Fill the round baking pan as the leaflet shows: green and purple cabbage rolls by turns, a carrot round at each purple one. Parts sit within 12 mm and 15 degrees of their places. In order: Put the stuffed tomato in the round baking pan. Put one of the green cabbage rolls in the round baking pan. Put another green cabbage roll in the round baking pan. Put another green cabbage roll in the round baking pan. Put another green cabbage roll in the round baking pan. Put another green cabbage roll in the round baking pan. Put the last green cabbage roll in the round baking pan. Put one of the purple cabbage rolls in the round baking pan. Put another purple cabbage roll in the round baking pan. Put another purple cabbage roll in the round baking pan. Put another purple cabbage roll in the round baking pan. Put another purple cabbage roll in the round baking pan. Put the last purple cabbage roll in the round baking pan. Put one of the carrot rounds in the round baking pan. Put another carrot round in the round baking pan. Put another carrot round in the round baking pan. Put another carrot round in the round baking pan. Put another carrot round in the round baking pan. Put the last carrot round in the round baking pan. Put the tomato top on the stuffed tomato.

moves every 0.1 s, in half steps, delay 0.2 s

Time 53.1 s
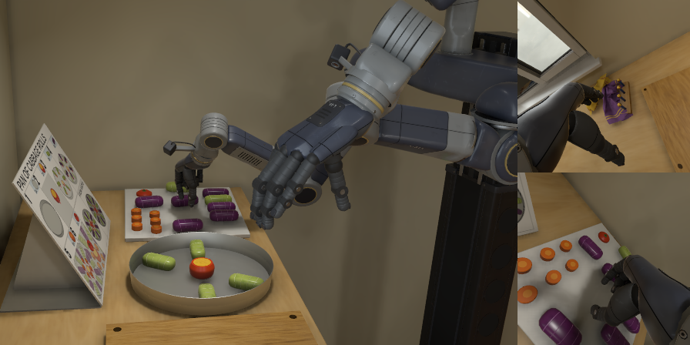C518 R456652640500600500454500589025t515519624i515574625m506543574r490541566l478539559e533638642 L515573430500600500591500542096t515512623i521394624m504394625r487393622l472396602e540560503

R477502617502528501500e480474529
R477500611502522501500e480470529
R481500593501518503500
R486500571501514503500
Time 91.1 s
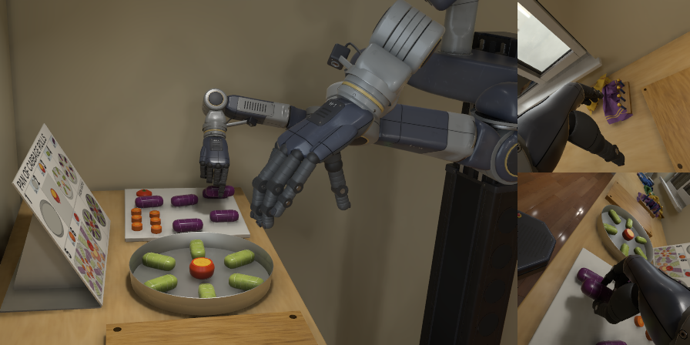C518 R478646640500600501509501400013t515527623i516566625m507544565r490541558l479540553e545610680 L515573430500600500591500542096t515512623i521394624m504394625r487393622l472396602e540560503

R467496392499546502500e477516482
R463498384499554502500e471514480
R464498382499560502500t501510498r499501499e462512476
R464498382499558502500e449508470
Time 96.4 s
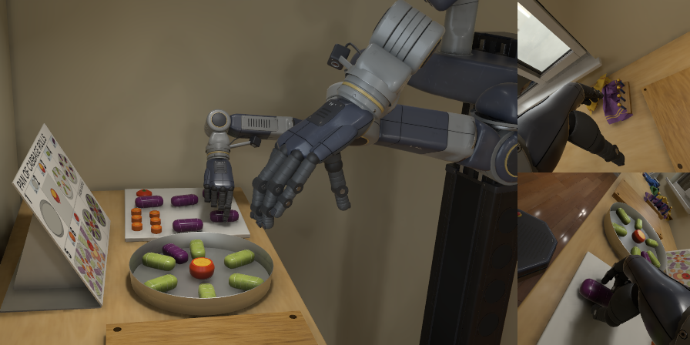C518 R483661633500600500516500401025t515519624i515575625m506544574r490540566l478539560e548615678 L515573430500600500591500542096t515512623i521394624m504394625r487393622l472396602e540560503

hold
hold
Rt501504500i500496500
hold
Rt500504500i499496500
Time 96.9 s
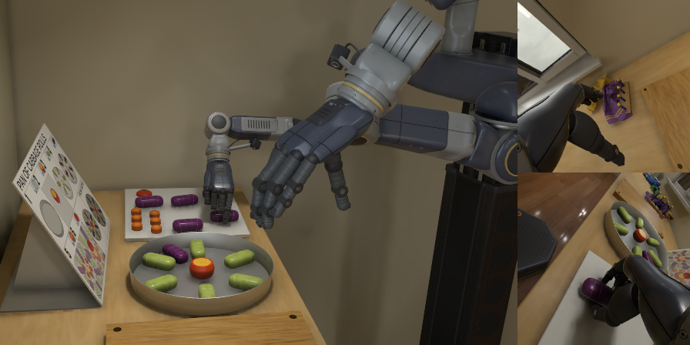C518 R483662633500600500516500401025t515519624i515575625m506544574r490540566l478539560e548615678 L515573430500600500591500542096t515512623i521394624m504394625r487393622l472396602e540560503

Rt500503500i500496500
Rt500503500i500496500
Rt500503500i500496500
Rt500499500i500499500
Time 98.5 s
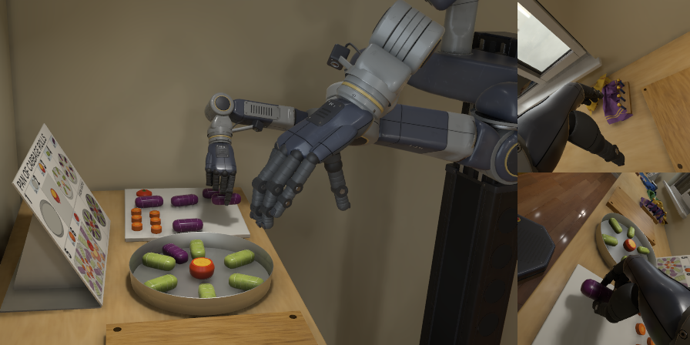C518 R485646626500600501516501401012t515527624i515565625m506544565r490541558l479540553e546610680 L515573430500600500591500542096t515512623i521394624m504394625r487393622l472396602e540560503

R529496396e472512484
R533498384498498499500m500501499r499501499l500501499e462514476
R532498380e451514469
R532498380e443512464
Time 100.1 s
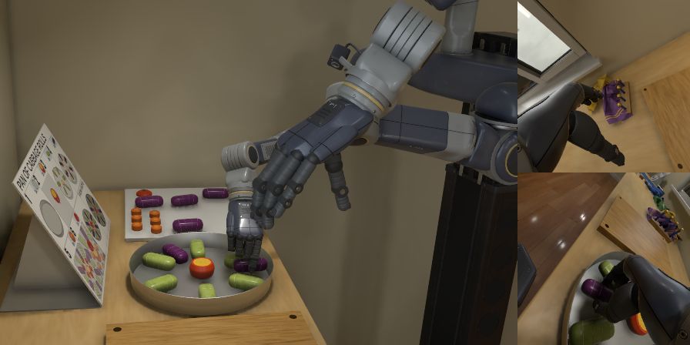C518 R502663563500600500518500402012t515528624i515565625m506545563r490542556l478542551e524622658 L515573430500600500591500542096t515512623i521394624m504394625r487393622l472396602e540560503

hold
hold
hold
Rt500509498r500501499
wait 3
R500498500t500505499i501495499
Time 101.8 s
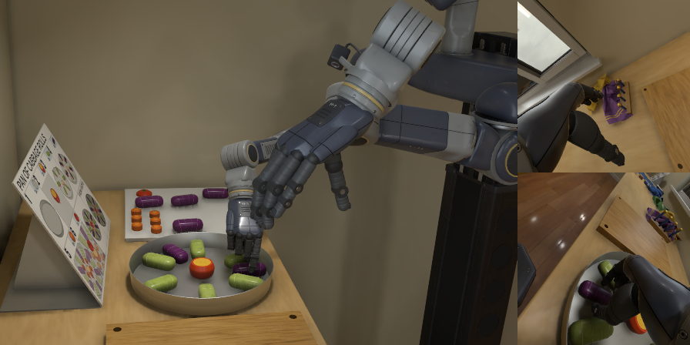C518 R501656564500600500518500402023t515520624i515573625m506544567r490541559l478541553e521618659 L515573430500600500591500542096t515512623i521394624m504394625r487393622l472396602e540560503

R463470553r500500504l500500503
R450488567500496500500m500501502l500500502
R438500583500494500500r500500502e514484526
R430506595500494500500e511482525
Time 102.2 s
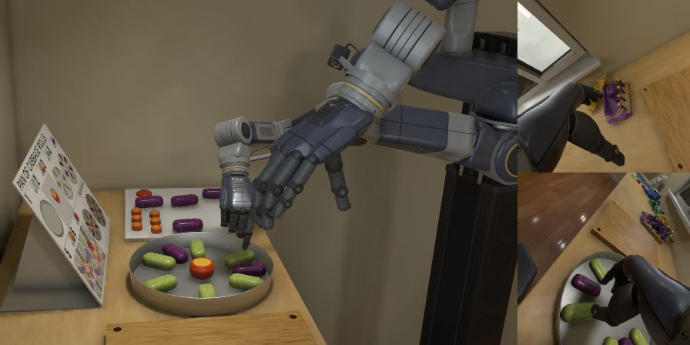C518 R494648573500600500520500402025t515519624i515574625m506543573r490540565l478540558e523615664 L515573430500600500591500542096t515512623i521394624m504394625r487393622l472396602e540560503

R426512600502494501500e507484517
R427516598502494501500e499484510
R432516593502494501500e490480505
R438514584e485482499
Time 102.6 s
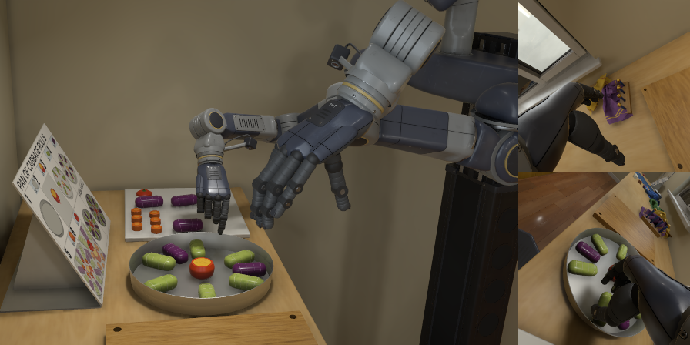C518 R478650593500600500525500403025t515519624i515574625m506544574r490540566l478539559e525611668 L515572430500600500591500542096t515512623i521394624m504394625r487393622l472396602e540560503

R449510569502496501500e482482496
R461508552e481484494
R473504535
R487502521500498500500
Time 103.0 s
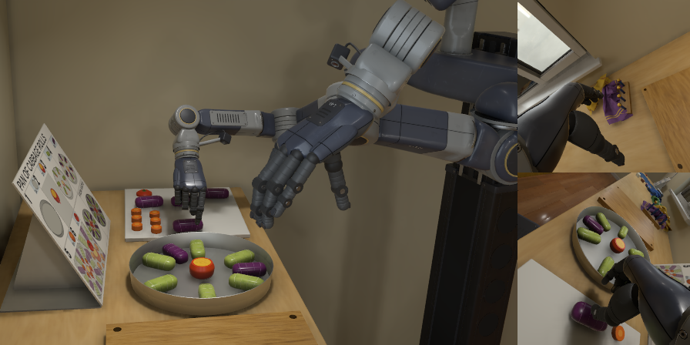C518 R465653611500600500528500404025t515519624i515574625m506544574r490540566l478539559e522608668 L515573430500600500591500542096t515512623i521394624m504394625r487393622l472396602e540560503

R497502509
hold
R503498499
hold
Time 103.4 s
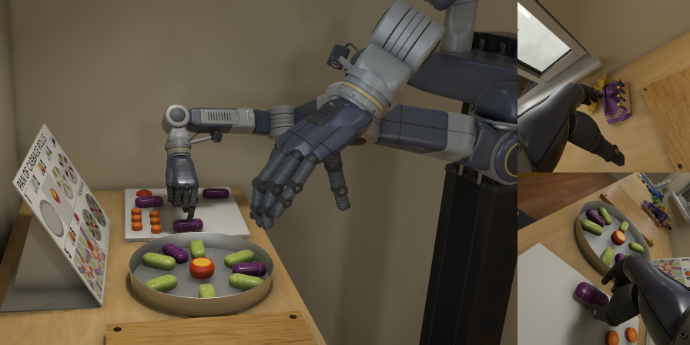C518 R461654615500600500529500404025t515519624i515574625m506544574r490540566l478539559e521607667 L515573430500600500591500542096t515512623i521394624m504394625r487393622l472396602e540560503

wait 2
R503508499501506503500
R503516499501510503500
R503526499500508500500
R503532499
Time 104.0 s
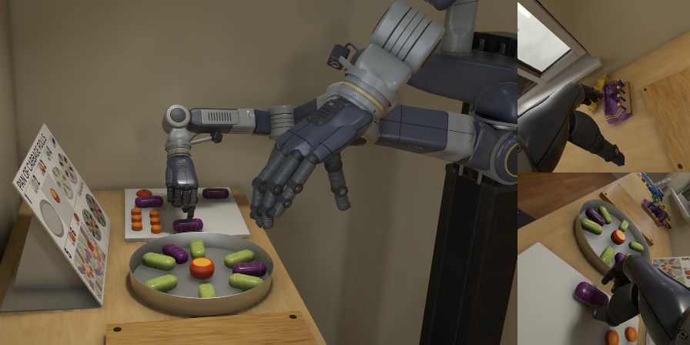C518 R461655615500600500526501403025t515519624i515574625m506544574r490540566l478539559e522608668 L515573430500600500591500542096t515512623i521394624m504394625r487393622l472396602e540560503

R503526499
R503516499
R502506501
hold
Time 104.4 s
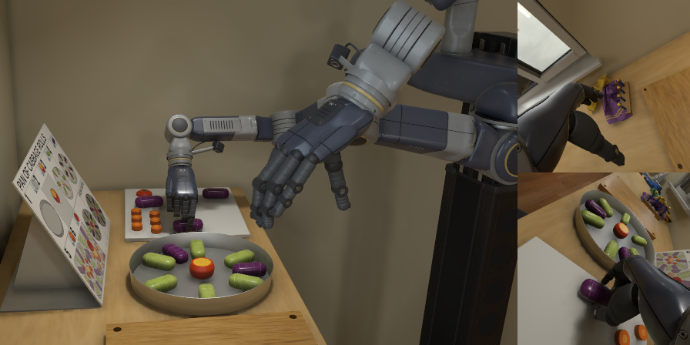C518 R461661615500600500524500403025t515519624i515574625m506544574r490540566l478539559e523611667 L515573430500600500591500542096t515512623i521394624m504394625r487393622l472396602e540560503

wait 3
R503498499
R503496497
hold
hold
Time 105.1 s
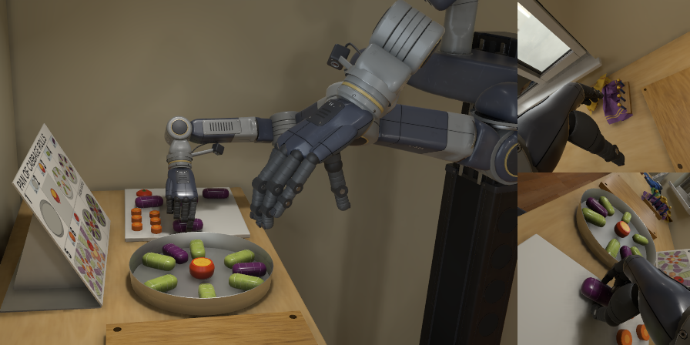C518 R461662615500600500524500403025t515519624i515574625m506544574r490540566l478539559e523611666 L515573430500600500591500542096t515512623i521394624m504394625r487393622l472396602e540560503

hold
Rt500505500i500496500
hold
Ri500496500
Rt500504500i500496500
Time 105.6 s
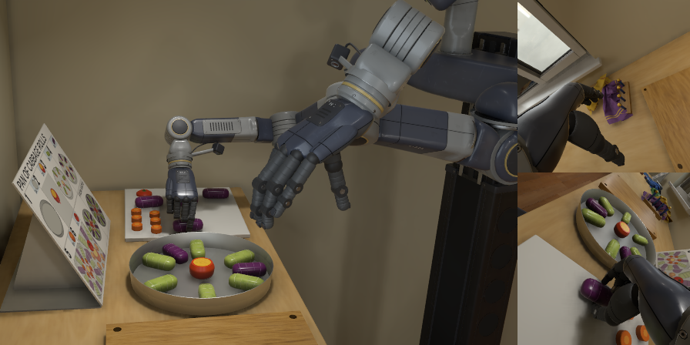C518 R461662615500600500524500403020t515523624i515571625m506544574r490540566l478539559e523611667 L515573430500600500591500542096t515512623i521394624m504394625r487393622l472396602e540560503

Rt500498500i500496500
Rt500498500i500496500
Rt500503500i500498500
Rt501508499i501495499m500500498r500500498l501500499
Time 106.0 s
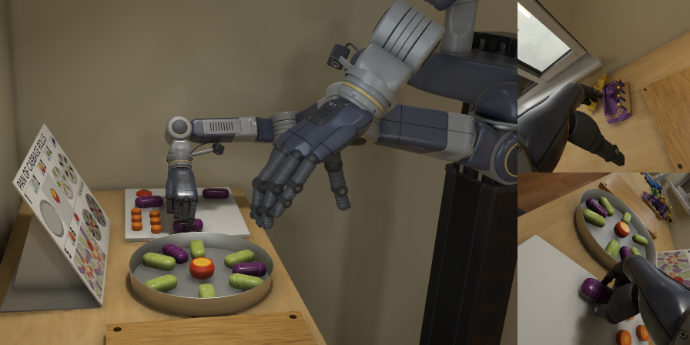C518 R461662615500600500524500403019t515522624i515568625m506544574r490540566l478539559e523611667 L515573430500600500591500542096t515512623i521394624m504394625r487393622l472396602e540560503

Rt501513498i501491498m500500497r500500497l501500497
Ri501490497m500500497
R503494499t500511498i501488497m500500497r500500497
R503484499m500500497r500500497l501501498
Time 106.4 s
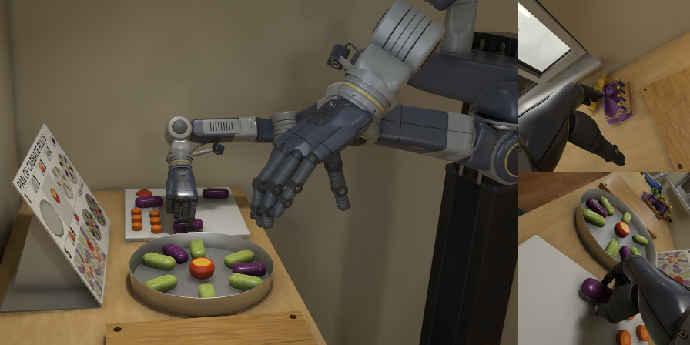C518 R461662615500600500524500403015t515526624i515568625m506544571r490540563l479539557e523611667 L515573430500600500591500542096t515512623i521394624m504394625r487393622l472396602e540560503

R503466499500502500500t501511498m500500497l501501498e495480509
R504446495m500500497r500500497l500500498
R510438482500506500500t501511497m500500497l500500498
R517442462500512500500m500500497r500501497l500500498
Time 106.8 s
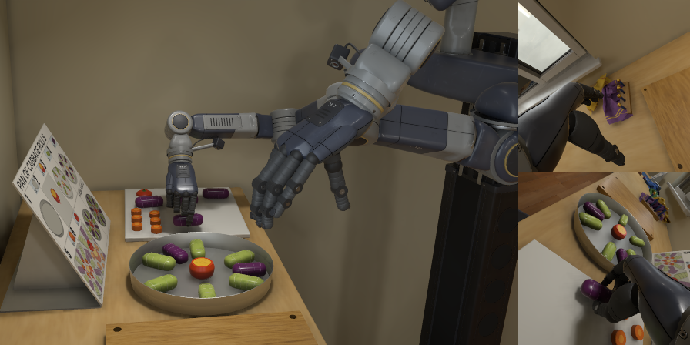C518 R461655614500600500523500403013t515527624i515565625m507544568r490540560l479540554e522608668 L515573430500600500591500542096t515512623i521394624m504394625r487393622l472396602e540560503

R528456438500520500500
R535474415500528500500m500501497r500501498l500501498e508510501
R543488398500538500500e507514498
R549494388500546500500e503518492
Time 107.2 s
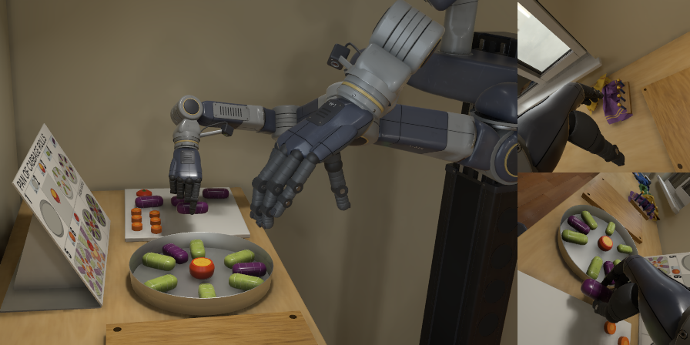C518 R467645601500600501508501400012t515528624i515565625m507544564r490541558l479540552e523608669 L515573430500600500591500542096t515512623i521394624m504394625r487393622l472396602e540560503

R549498386499552502500t500508498r500501499l500501499e494516485
R549500386497558501500e485524470
R549498386498558499500e474544445
R547498385498556499500r499502499
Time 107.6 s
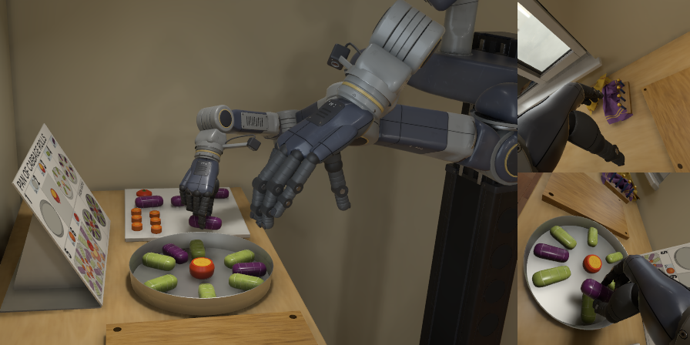C518 R477645576500600501469501405012t515528624i515565625m507545563r490542556l478542551e522612666 L515572430500600500591500542096t515512623i521394624m504394625r487393622l472396602e540560503

R546500384497552501500
R546502389499544502500
R541510404500536500500
R532524424500528500500
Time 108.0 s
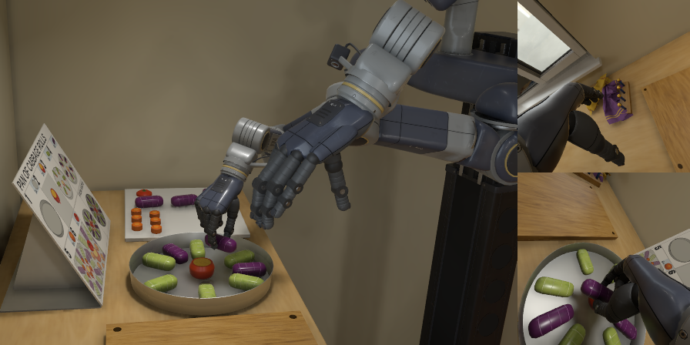C518 R488645551500600501436500423012t515528624i515565625m507545563r490543555l478542551e512619646 L515573430500600500591500542096t515512623i521394624m504394625r487393622l472396602e540560503

R524542449499520502500e493518445
R513556473499510502500e508520475
R506558489498504499500e518524496
R503550497e518520504
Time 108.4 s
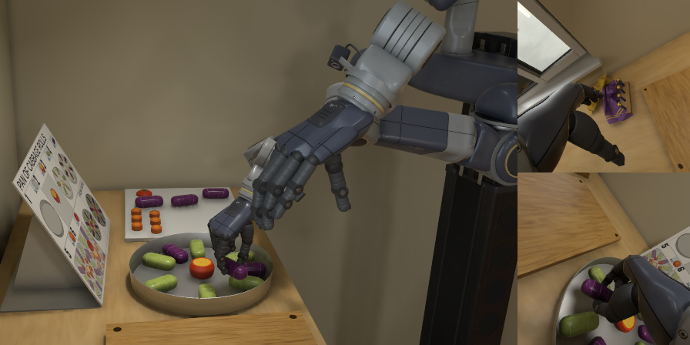C518 R493656538500600501424500434012t515528624i515565625m507545563r490543555l478542551e510623632 L516573430500600500591500542096t515512623i521394624m504394625r487393622l472396602e540560503

R502538501
R501524503
R501512503
hold
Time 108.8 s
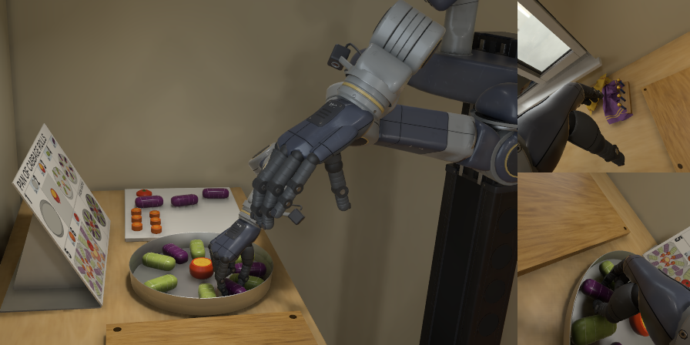C518 R493663538500600500424500435012t515528624i515565625m507545563r490543555l478542551e513627633 L515573430500600500591500542096t515512623i521394624m504394625r487393622l472396602e540560503

hold
R502498501t500507498i501493498
Rt500503499i500497499
R502496501t500499500i500501500
R502494501t500498500i500502500
R502486501t500497500i500503500
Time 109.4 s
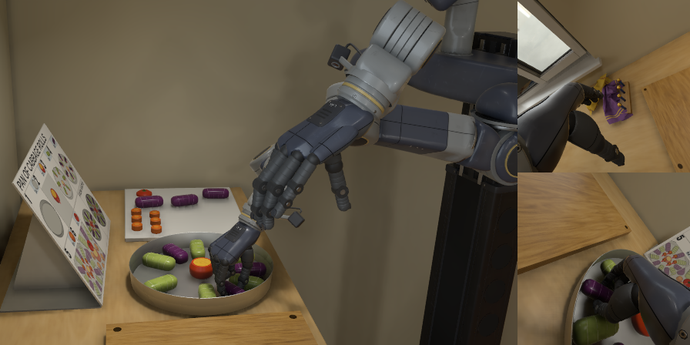C518 R493664538500600500424500435013t515527624i515566625m507545563r490543555l478542551e513627633 L515573430500600500591500542096t515512623i521394624m504394625r487393622l472396602e540560503

R501476503t500496500i500504500
R501458504500502500500t500495500i500506500m500499505r500499502l500499501
R499444510500504500500t500495500m500498507r500498506l501498505
R494442525500508500500m500498508r500498504l500498504e483476507
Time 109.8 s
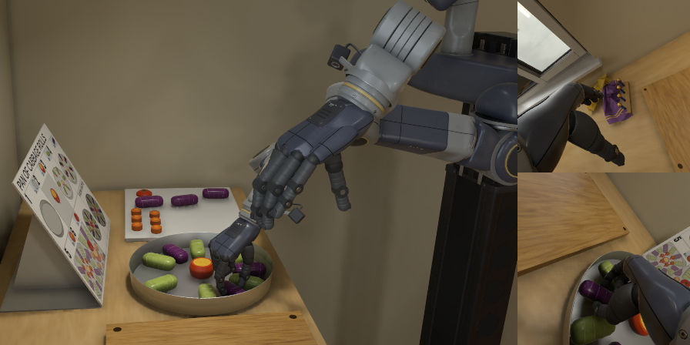C518 R493660538500600500424500435019t515523624i515570625m507545563r490543556l478542551e512625633 L516573430500600500591500542096t515512623i521394624m504394625r487393622l472396602e540560503

R489452545502514501500i500502501m500500506r500499507l501498506
R481470569500522500500m500501504r500499505
R474486588500528500500r500499505l501500504
R468496605500536500500m499500502r500500502e541510565
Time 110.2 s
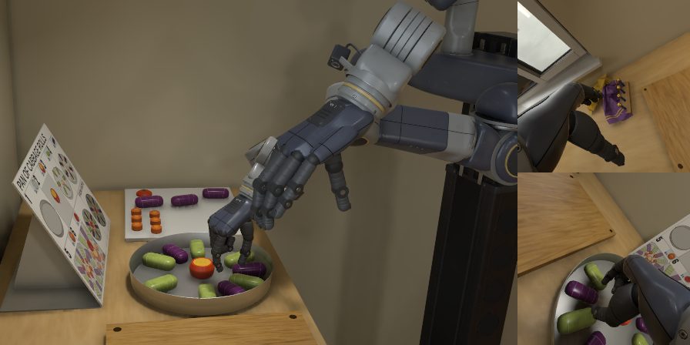C518 R491648545500600500419500442025t514519624i515575625m507543572r490541562l478539557e511623638 L515573430500600500591500542096t515512623i521394624m504394625r487393622l472396602e540560503

R465502615500544500500l500500501e546508564
R464504619502552501500m500500501e549512555
R464504619502558501500e549514542
R464506619502564501500e546512532
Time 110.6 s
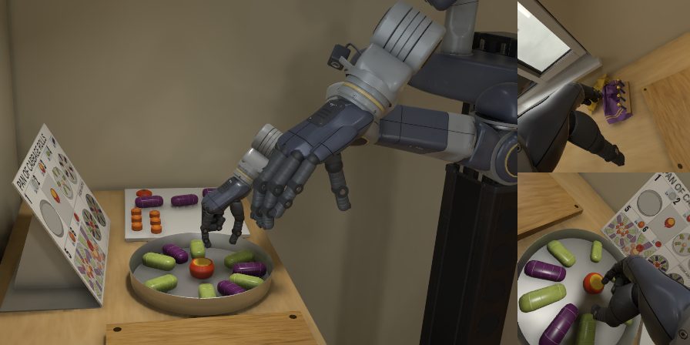C518 R483648569500600499405500469025t514519624i515575626m506543574r490540566l478539559e522625652 L515573430500600500591500542096t515512623i521394624m504394625r487393622l472396602e540560503

R463508621503566499500e540512524
R463510621501568498500e535512516
R461510620500568500500e526508511
R464510619502566501500e518504508
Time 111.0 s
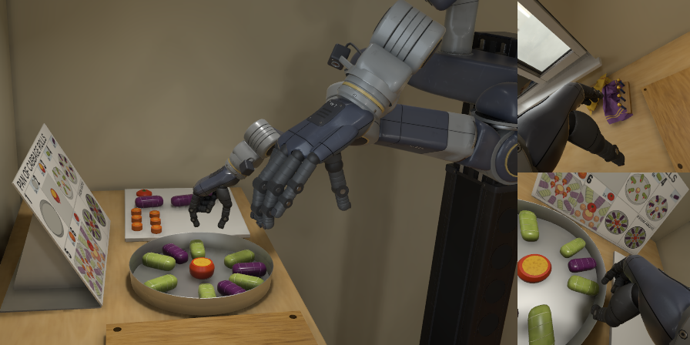C518 R473650599500600499403500524025t514519624i515575626m506543574r490540566l478539559e532628658 L516573430500600500591500542096t515512623i521394624m504394625r487393622l472396602e540560503

R464508619502566501500e510500508
R463508621502560501500e506496508
R464506619502552501500e502492511
R465504615502546501500e498488512
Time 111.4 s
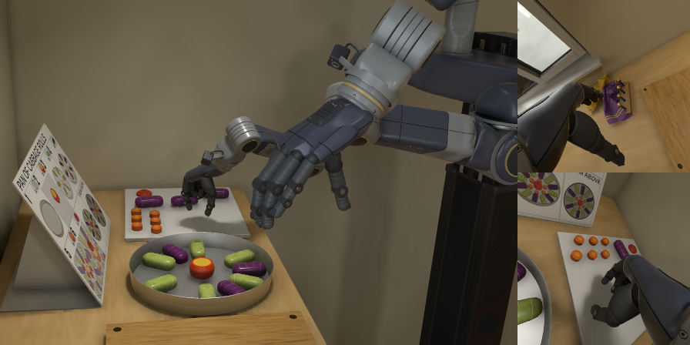C518 R465652622500600499422500563025t514519624i515575626m506543574r490540566l478539559e536629661 L515573430500600500591500542096t515512623i521394624m504394625r487393622l472396602e540560503

R468502607502540501500e494486511
R474502590502530501500e492486510
R479502569499522502500e493488508
R486500546499516502500
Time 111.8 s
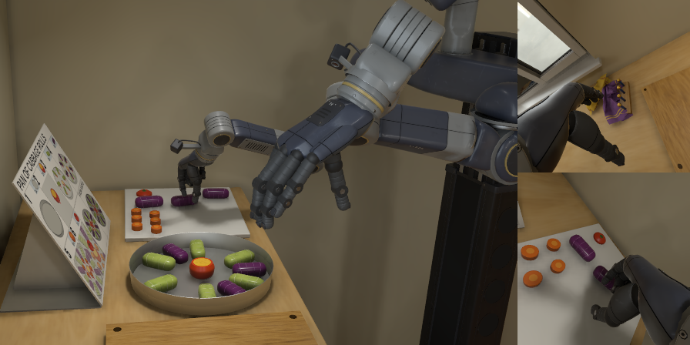C518 R457653647500600500448500585025t514519624i515575626m506543574r490540566l478539559e536626664 L515573430500600500591500542096t515512623i521394624m504394625r487393622l472396602e540560503

R493498527502510501500
R498498512
hold
hold
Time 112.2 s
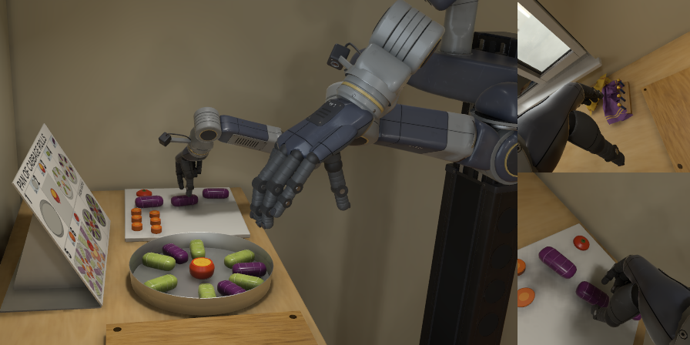C518 R454653657500600500457500590025t514519624i515575626m506543574r490540566l478539559e535625664 L515573430500600500591500542096t515512623i521394624m504394625r487393622l472396602e540560503

hold
R503506497500502500500
R504518495500506500500
R504528495
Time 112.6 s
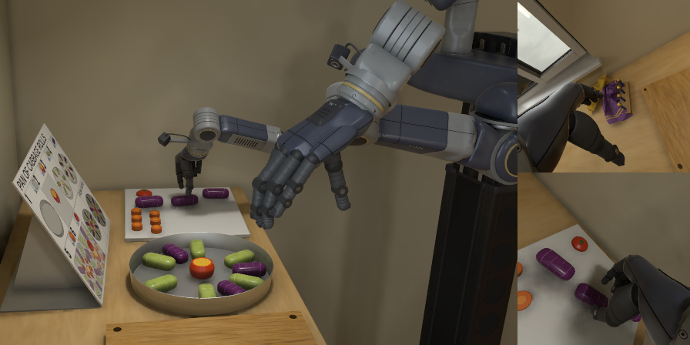C518 R454654657500600500458500591025t514519624i515575626m506543574r490540566l478539559e535625664 L515573430500600500591500542096t515512623i521394624m504394625r487393622l472396602e540560503

R503532499
R502526501
R503516499
hold
